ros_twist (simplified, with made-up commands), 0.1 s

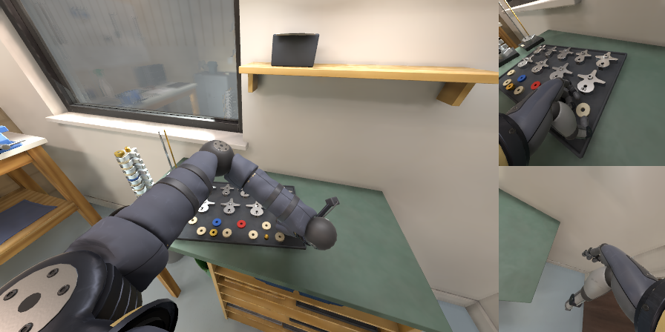R 515 -359 279, 0 0 -100, 100 0 0, 96, tips 15 -12 123, 21 106 124, 4 106 125, -13 107 122, -28 104 102. L 513 91 17, 36 -10 -93, -27 -96 0, 24, tips 16 -20 106, 16 -74 108, 6 -44 74, -10 -40 66, -21 -39 60. Base. Head 30 36. Camera 125 44 553, 69 41 -59, 51 -86 0

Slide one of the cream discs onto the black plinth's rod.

right_twist: {linear: {x: 0.000, y: 0.000, z: 0.000}, angular: {x: 0.00, y: 0.00, z: 0.00}}
right_gripper: {position: 0.096}
right_thumb: {thumb_x: 0.000, thumb_y: 0.000, thumb_z: 0.000}
right_index: {index_x: 0.000, index_y: 0.000, index_z: 0.000}
right_middle: {middle_x: 0.000, middle_y: 0.000, middle_z: 0.000}
right_ring: {ring_x: 0.000, ring_y: 0.000, ring_z: 0.000}
right_little: {little_x: 0.000, little_y: 0.000, little_z: 0.000}
left_twist: {linear: {x: -0.002, y: 0.004, z: -0.034}, angular: {x: 0.00, y: 0.00, z: 0.00}}
left_gripper: {position: 0.017}
left_thumb: {thumb_x: 0.005, thumb_y: -0.050, thumb_z: 0.000}
left_index: {index_x: 0.005, index_y: 0.050, index_z: 0.000}
left_middle: {middle_x: 0.000, middle_y: 0.000, middle_z: 0.000}
left_ring: {ring_x: 0.000, ring_y: 0.000, ring_z: 0.000}
left_little: {little_x: 0.000, little_y: 0.000, little_z: 0.000}
cmd_vel: {linear: {x: 0.000, y: 0.000}, angular: {z: 0.00}}
head: {pan: 0.00, tilt: 0.00}
